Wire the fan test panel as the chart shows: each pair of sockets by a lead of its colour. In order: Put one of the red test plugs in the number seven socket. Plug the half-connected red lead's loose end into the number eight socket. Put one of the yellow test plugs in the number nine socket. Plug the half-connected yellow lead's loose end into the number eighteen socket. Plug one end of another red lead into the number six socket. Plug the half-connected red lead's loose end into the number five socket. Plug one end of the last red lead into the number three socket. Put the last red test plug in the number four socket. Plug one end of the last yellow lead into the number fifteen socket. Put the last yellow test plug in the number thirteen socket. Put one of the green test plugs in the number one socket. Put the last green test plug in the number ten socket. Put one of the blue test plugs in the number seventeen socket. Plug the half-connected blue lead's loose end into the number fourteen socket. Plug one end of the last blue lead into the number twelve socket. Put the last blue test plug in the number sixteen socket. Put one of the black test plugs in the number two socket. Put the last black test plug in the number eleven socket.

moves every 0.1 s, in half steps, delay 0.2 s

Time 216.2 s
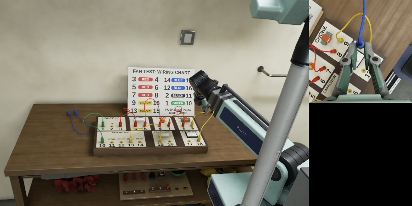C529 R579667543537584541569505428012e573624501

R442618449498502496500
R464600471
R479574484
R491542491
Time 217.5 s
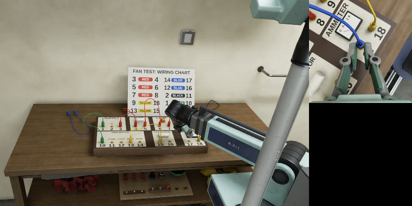C529 R562694529544581539567500426012e556648490

R500520500
R500516502
R500512502500500502500
hold
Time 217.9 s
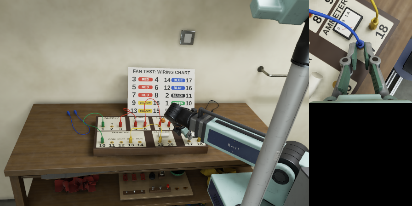C529 R562698529544581539567500426012e556651490

R500510502
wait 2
R500502500
R500494500
R500486500
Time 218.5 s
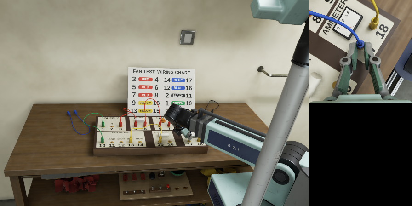C529 R562698529544580540567500425012e556651490

R500478500
R500482500
R500490500500500498500
hold
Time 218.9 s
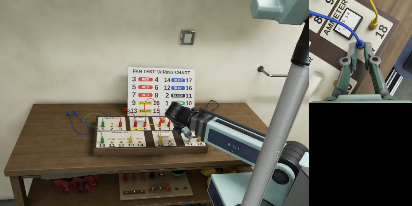C529 R562696529543581539567501426012e556649490

hold
R500500500
hold
R500504500502500498500
R500512500507500492500
R500520498509500491500
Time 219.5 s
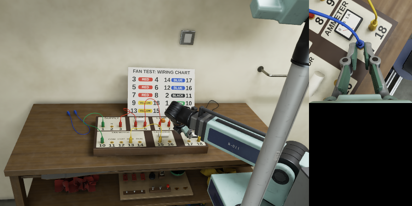C529 R562695529544581539567500426012e556648490

R500520500
R500518500
R500514500
R500510500
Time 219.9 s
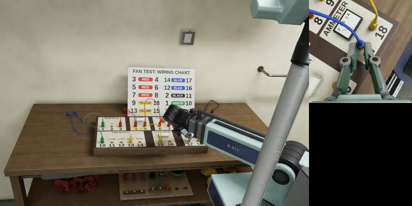C529 R562698529547577542567500425012e555652489

hold
hold
hold
R500514500498500502500
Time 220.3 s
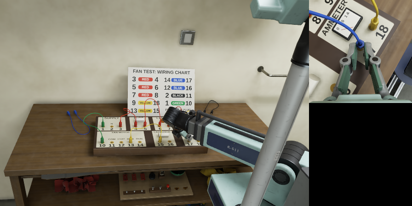C529 R562699529548577543567500426012e554653489

R502522502
R502530502496500504500
R502528502
R502526502
R502522502496500504500
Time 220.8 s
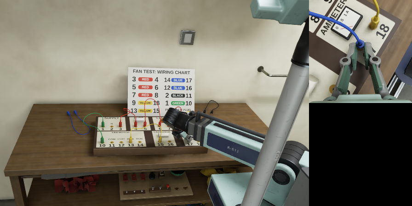C529 R562701529547577543567500426012e554655489

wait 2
R502512502
R502506502498500502500
R500502502
R500498502
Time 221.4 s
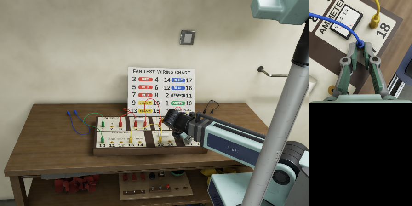C529 R562702529547577543567500426012e555656489

hold
hold
hold
R500498500500500500515
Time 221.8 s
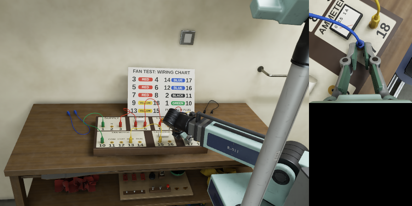C529 R562702529547578542567500426012e555655489

hold
hold
hold
hold
hold
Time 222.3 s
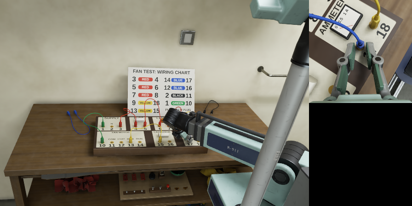C529 R562702529547578542567500426020e555655489

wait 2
R492488493
R485474487
R466446471
R453418460
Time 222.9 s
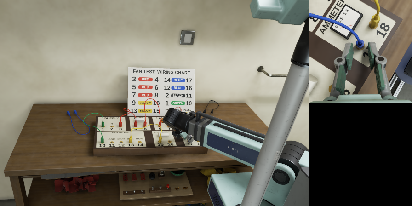C529 R562701529547578542567500426028e555655489

R445390458498494504500
R453372464493486508500
R477370488487470511500
R505380514481454517500
